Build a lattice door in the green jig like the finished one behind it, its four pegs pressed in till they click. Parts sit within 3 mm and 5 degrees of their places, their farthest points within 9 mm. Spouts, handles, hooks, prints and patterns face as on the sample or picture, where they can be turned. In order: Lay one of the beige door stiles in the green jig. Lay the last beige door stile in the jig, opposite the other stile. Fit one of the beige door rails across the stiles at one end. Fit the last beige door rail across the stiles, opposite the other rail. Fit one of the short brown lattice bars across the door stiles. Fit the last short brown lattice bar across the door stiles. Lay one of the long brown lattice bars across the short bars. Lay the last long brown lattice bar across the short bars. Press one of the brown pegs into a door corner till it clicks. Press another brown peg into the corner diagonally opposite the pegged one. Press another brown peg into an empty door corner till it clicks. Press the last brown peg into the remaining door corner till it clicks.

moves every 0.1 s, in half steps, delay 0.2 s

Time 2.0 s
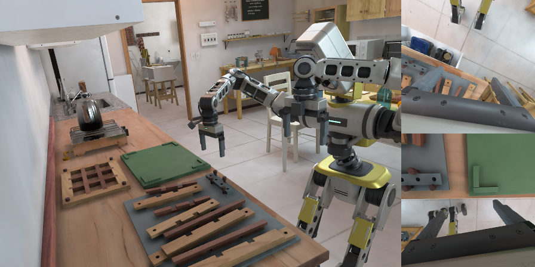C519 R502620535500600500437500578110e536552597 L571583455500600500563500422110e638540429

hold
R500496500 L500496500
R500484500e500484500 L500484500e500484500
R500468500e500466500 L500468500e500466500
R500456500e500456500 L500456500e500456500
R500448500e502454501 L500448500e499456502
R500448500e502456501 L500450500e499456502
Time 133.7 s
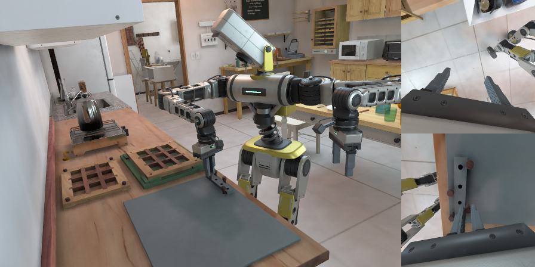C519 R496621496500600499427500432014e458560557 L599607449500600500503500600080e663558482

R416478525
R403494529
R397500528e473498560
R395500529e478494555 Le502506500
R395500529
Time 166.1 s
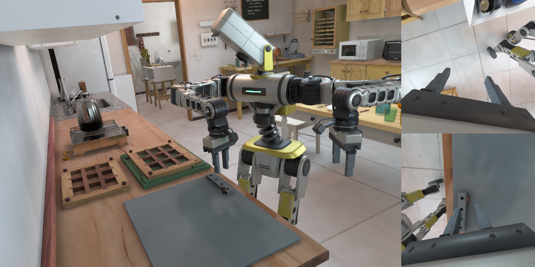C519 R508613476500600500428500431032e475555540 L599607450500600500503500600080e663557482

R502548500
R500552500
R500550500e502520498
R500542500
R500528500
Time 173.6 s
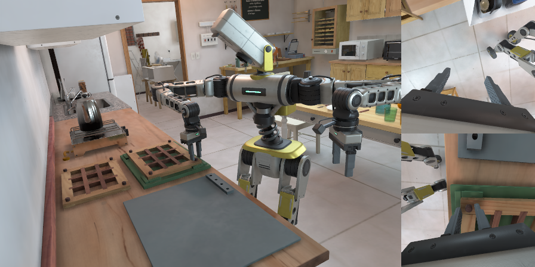C519 R484624540500600500428500431030e445558599 L599607449500600500503500600080e663558482

R535432519
R523434510502500500500
R509448504e503470496
R502468500e502478502
R500484500
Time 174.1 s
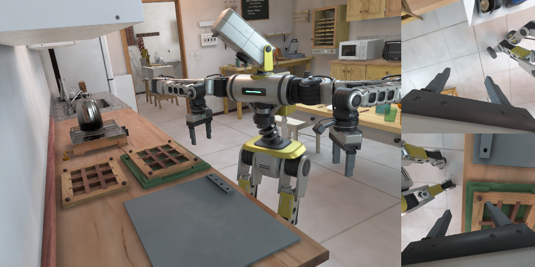C519 R491605544500600501428500431080e446550599 L599607449500600500503500600080e663557482

hold
hold
hold
hold
hold
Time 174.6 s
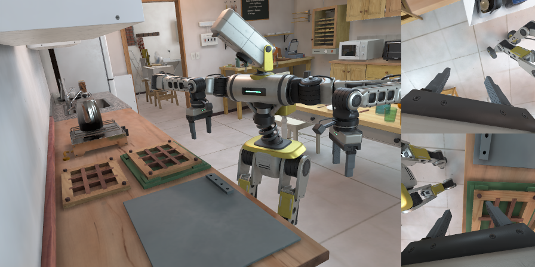C519 R491602544500600501428501431080e446548599 L599607449500600500503500600080e663557482

hold
hold
hold
hold
hold
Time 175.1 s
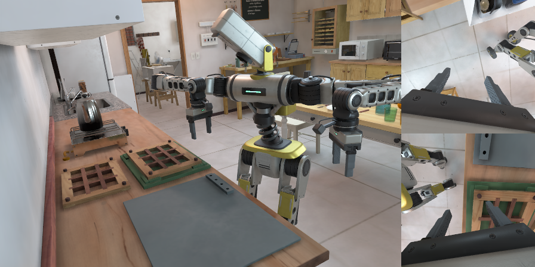C519 R491602544500600501428501431080e446548599 L599607449500600500503500600080e663557482

done
